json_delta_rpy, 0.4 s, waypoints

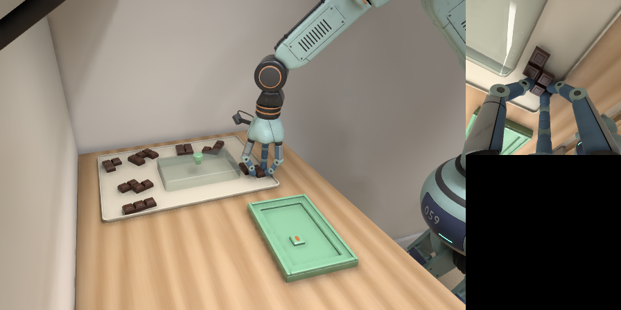R 470 -179 20, 4 1 -100, -99 -15 -4, 19, tips 0 -25 149, 10 9 147, -10 9 147. Base. Camera 727 559 484, -21 -85 -48, -97 23 2

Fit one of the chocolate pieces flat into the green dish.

{"arm": {"position": {"x": -0.4, "y": 3.1, "z": 17.2}, "rotation": {"roll": -0.7, "pitch": -0.8, "yaw": 1.0}, "grip": 0.01, "thumb": {"thumb_x": 0.0, "thumb_y": 15.5, "thumb_z": -6.2}, "index": {"index_x": 0.5, "index_y": -3.5, "index_z": -0.5}, "middle": {"middle_x": 3.1, "middle_y": -8.9, "middle_z": -2.0}}}
